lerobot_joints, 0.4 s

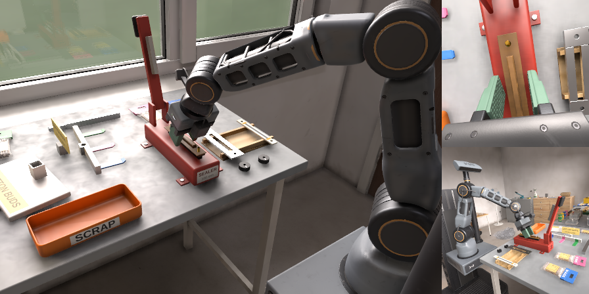R joints -29 10 109 -22 37 42, 503 198 73, 48 1 -88, 3 -100 0, 35. Torso joints 240. Camera -149 563 504, 69 -50 -53, -56 -83 5
{"j1.pos": -29.1, "j2.pos": 10.4, "j3.pos": 108.9, "j4.pos": -21.8, "j5.pos": 37.0, "j6.pos": 42.3, "grip.pos": 38, "t1.pos": 240.3}

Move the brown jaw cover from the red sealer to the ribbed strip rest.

{"j1.pos": -29.1, "j2.pos": 10.3, "j3.pos": 108.8, "j4.pos": -21.8, "j5.pos": 37.1, "j6.pos": 42.2, "grip.pos": 0, "t1.pos": 240.3}
